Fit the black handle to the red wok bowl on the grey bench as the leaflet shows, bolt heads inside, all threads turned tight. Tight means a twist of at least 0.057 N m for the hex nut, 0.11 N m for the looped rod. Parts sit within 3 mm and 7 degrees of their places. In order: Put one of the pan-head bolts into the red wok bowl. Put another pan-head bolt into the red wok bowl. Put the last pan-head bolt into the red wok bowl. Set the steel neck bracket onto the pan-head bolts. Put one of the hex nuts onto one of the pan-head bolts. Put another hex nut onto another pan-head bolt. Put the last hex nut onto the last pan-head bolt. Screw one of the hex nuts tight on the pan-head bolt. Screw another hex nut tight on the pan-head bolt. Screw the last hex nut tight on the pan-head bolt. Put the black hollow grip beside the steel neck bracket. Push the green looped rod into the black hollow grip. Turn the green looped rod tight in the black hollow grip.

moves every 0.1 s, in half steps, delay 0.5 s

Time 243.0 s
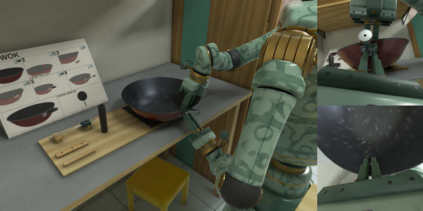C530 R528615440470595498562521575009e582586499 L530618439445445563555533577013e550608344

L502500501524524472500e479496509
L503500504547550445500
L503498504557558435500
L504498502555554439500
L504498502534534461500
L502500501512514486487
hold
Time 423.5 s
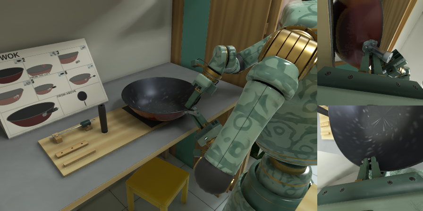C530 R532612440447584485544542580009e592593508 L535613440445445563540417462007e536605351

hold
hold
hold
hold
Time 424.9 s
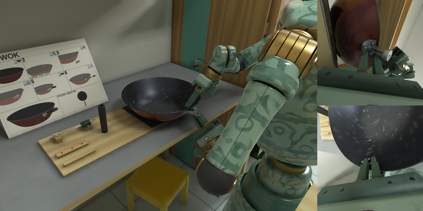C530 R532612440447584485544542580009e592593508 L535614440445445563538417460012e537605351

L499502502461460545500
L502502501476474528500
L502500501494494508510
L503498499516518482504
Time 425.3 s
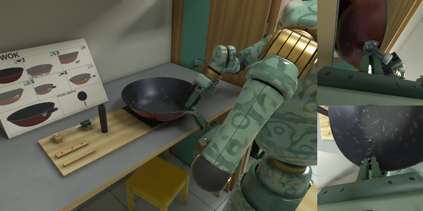C530 R532612440447584485544542580009e592593508 L535613440446445563530417453008e535604352

L501496498534534461500e476492512
L501496498540542453500
L501496498538540454500
L501498498525526470500
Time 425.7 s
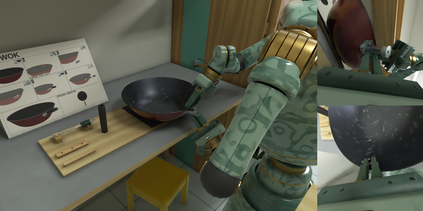C530 R532612441447584485544542580009e592593508 L535614440445445563562423486008e540606349

L501498498506506492488
L500500500485482519500
L499502502468466540500
L499502502459458548500
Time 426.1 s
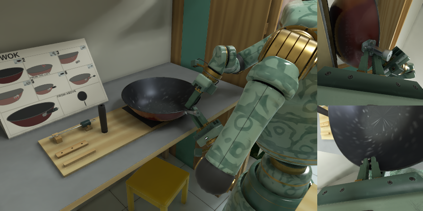C530 R532612441447584485544542580009e592593508 L535613440446444563539417460012e536605351

L499502502460460547500e516504490
L499502502474474527500
L502500501495494506510
L502498501516516482505
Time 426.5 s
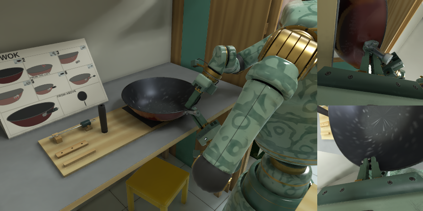C530 R532612440447584485544542580009e592593508 L535613440445445563525417450007e536604352

L503496499533534463500
L501496498540542453500
L500496496538542454500
L501498498525526470500
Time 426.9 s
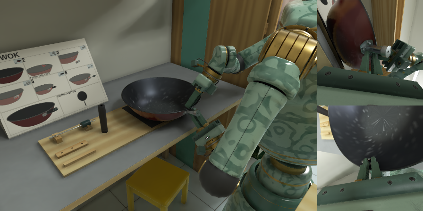C530 R532612440447584485544542580009e592593508 L535614440445445563562423486007e539605350

L500498500506506492488
L500500500485482519500
L499502502468466540500e513506493
L499502502459458548500
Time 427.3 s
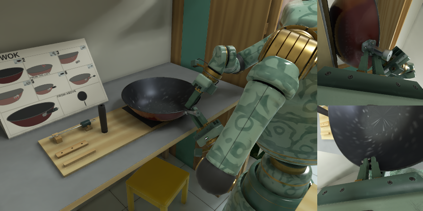C530 R532612441447584485544542580009e592593508 L535613440446444563539417460012e537605351

L499502502461460545500
L499502502474474527500
L502500501492494507510
L502498501516516482504
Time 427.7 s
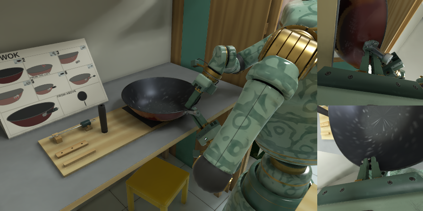C530 R532612440447584485544542579009e592593508 L535613440445445563530417453008e536604352

L503496499534534461500
L501496498541542452500e474490516
L502496496539540455500
L501496498526526473500
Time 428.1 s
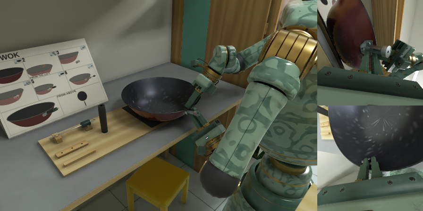C530 R532612440447584485544542580009e592593508 L535614440445444563562423486008e539606350

L500500500505506494488
L499500502484484518500
L499502502466466539500
L499502502460458547500
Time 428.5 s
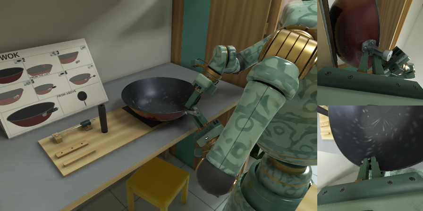C530 R532612440447584485544542580009e592593508 L535614440445445563538417460012e536605351

L499502502461460545500
L499502502476474528500
L502500501494494508510
L502498501516518482505e485496508
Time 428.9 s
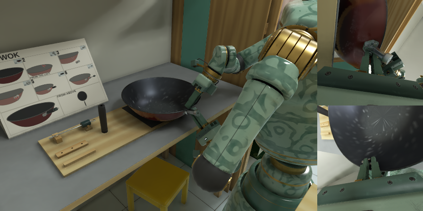C530 R532612440447584485544542580009e592593508 L535613440446445563526417450007e535604352

L501496498532534460500
L501496498541542452500
L502496496539540455500
L501498498524524472500
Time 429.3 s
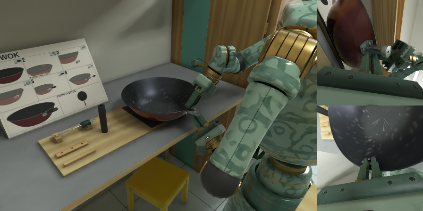C530 R532612440447584485544542580009e592593508 L535614440445444563563423486007e540606349

L500498500506506492488
L500500500485484519500
L499502502468466540500e513504493
L499502502460458547500
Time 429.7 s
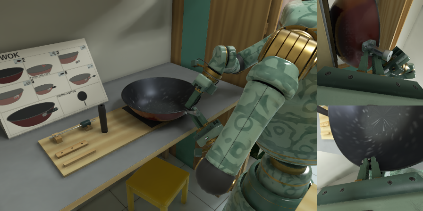C530 R532612440447584485544542580009e592593508 L535614440445445563543417465012e536605351

L499502502461460545500
L501502503473474529500
L502500501492494507510
L502498501515518481504
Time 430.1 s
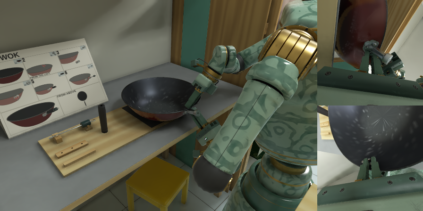C530 R532612440447584485544542580009e592593508 L535613440446445563530417453008e536604352

L500498500534534461500
L499496497541542452500
L502496496540542453500e474492516
L501498498525526470500
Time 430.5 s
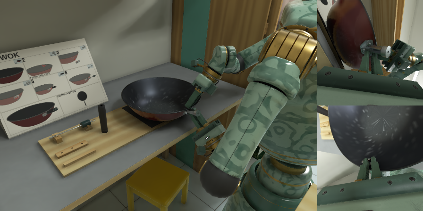C530 R532612441447584485544542580009e592593508 L535614440446444563561423485008e539606350

L500498500506506492488
L500500500485484519500
L501502503468466540500
L501502503459458548500
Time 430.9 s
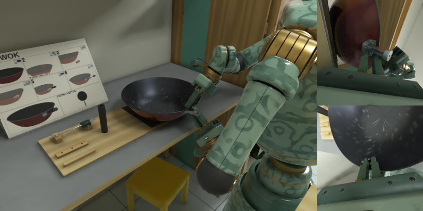C530 R532612441447584485544542579009e592593508 L535614440445445563539417460012e537605351

L501502503461460545500
L500502500474474527500
L502500501490490511510
L502500501499500502505
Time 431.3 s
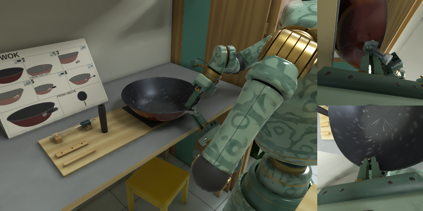C530 R532612441447584485544542580009e592593508 L535613440446445563530417453007e535604352

L502500501500502500500
hold
hold
hold
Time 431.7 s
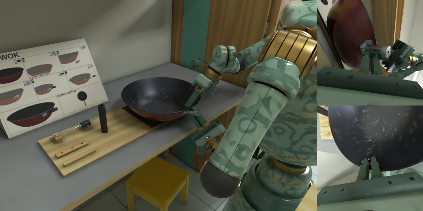C530 R532612441447584485544542580009e592593508 L535614440445445563562423486007e540606349

L501498498517516480500
L502496496535534460500e477492513
L500494496541542452500
L499494497539540455500
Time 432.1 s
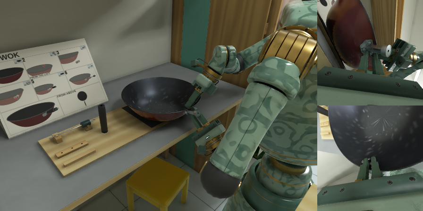C530 R532612440447584485544542580009e592593508 L535614440446445563563423487012e540606349

L501496498526526473500
L500498500507506495488
L500500500484482518500
L499502502466466539500
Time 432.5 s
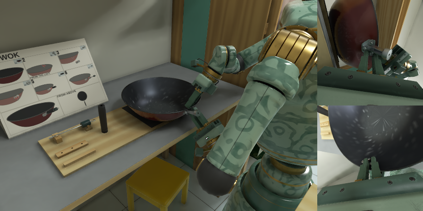C530 R532612440447584485544542580009e592593508 L535614440445445563543417465012e538605351

L499502502460458547500
L499502502461460545500
L499502502476474528500
L500500500494494508510
